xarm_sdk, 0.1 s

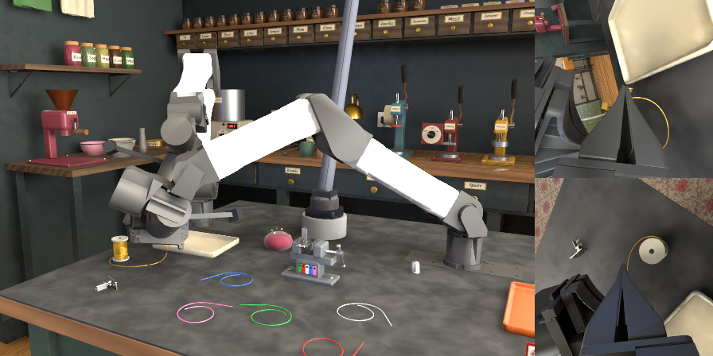R 340 -260 946, 52 -11 -84, -65 -70 -31, 0. L 275 -203 907, -53 -73 -44, 40 24 -88, 1. Camera 975 381 1179, -87 -47 -18, -47 88 0
right.set_servo_cartesian([339.8, -259.8, 945.7, -159.8, -26.0, -51.9])
right.set_gripper_position(0)
left.set_servo_cartesian([274.9, -203.2, 906.7, -116.3, 9.5, 139.4])
left.set_gripper_position(8)

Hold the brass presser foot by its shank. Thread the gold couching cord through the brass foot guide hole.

right.set_servo_cartesian([340.2, -259.8, 945.9, -159.8, -26.0, -51.9])
right.set_gripper_position(1)
left.set_servo_cartesian([274.6, -202.9, 906.7, -116.3, 9.5, 139.4])
left.set_gripper_position(0)
